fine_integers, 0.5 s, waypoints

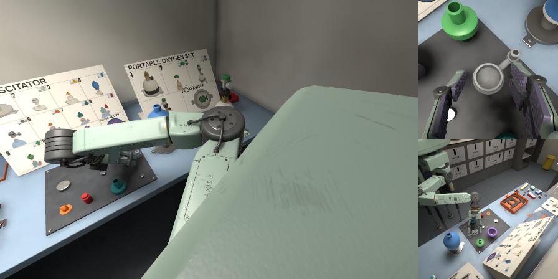R 708 -239 36, 28 -51 -81, -88 -48 -1, 65. Base. Camera 204 -69 515, 43 -61 -67, -82 -57 0
70828,-23917,3579,23456,-13998,7584,6539,0,0,0

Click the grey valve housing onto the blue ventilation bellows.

70801,-23926,3091,23500,-13957,7575,3739,1,1,0
